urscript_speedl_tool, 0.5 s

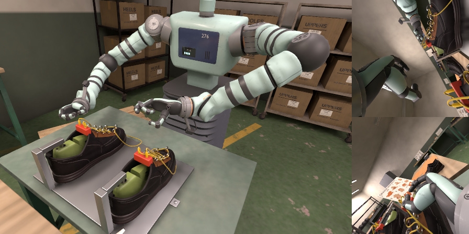R -292 326 540, 70 -17 -69, -70 2 -71, 3, tips 16 28 91, 15 50 92, 5 37 55. L -74 276 457, -61 13 -78, 77 29 -56, 25, tips 13 -13 91, 14 -66 91, 6 -36 62. Base. Camera 491, 3 50 86, 100 -6 0

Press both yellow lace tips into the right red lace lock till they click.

speedl(in_tool([0.094, -0.100, -0.118, 0.00, 0.00, 0.00]), a=5) # right
rq_move(174) # right
set_thumb([-0.004, -0.031, 0.000]) # right
set_index([-0.004, 0.031, -0.002]) # right
set_middle([0.000, -0.001, 0.007]) # right
speedl(in_tool([-0.081, 0.194, -0.061, 0.06, -0.03, -0.37]), a=5) # left
rq_move(175) # left
set_thumb([0.000, 0.000, 0.000]) # left
set_index([0.000, 0.000, 0.000]) # left
set_middle([0.000, 0.000, 0.000]) # left
set_base([0.000, 0.000, 0.000])
